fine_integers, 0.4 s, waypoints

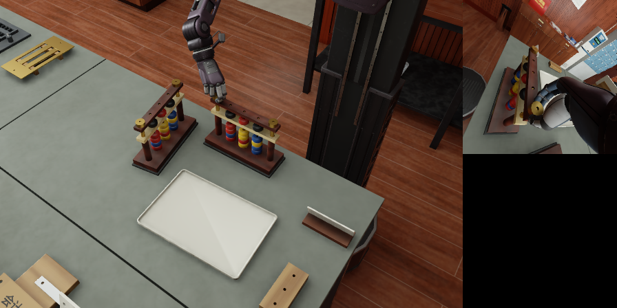R 335 -285 195, 0 -1 -100, 43 90 -1, 23, tips 13 22 104, 20 58 105, 5 57 105, -8 34 55, -18 32 50. Base. Camera 1102 363 1061, -52 -41 -75, -60 80 -1
33470,-28519,19461,6962,30627,-157,2311,1280,2173,10425,1974,5786,10488,516,5703,10484,-834,3371,5511,-1774,3241,4973,0,0,0

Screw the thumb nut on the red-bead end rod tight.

33368,-28284,19523,19113,24936,-47,552,1568,3927,9933,1876,4971,10269,530,4825,10160,-833,3371,5175,-1684,3292,4697,0,-6,3
